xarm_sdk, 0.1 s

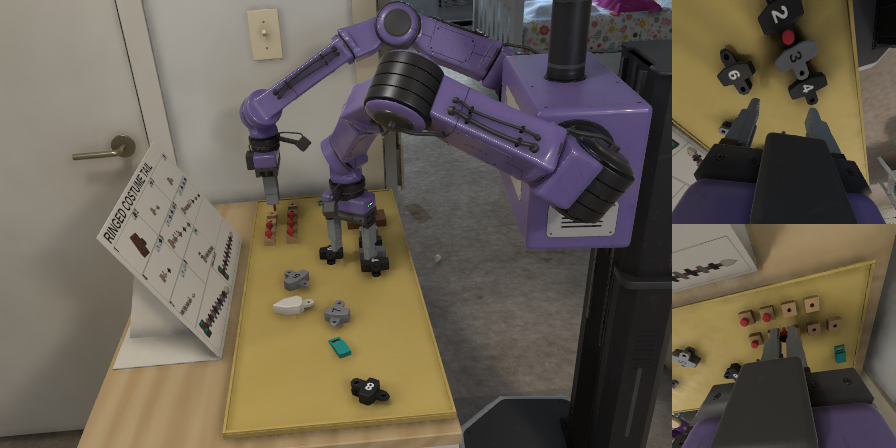R 629 -197 874, 0 0 -100, 10 -100 0, 12. L 434 -1 852, -1 0 -100, -88 47 1, 67. Base. Camera 328 1081 1500, 11 -87 -48, -99 -8 -8
right.set_servo_cartesian([628.9, -197.4, 874.3, 179.8, -0.1, 5.5])
right.set_gripper_position(107)
left.set_servo_cartesian([433.9, -0.9, 852.0, 179.5, -0.2, -118.2])
left.set_gripper_position(604)
base.move(0.0, 0.0, 0.0)

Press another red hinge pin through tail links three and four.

right.set_servo_cartesian([584.6, -166.7, 874.9, 179.8, -0.1, 10.5])
right.set_gripper_position(0)
left.set_servo_cartesian([473.0, 13.2, 851.9, 180.0, -0.1, -152.5])
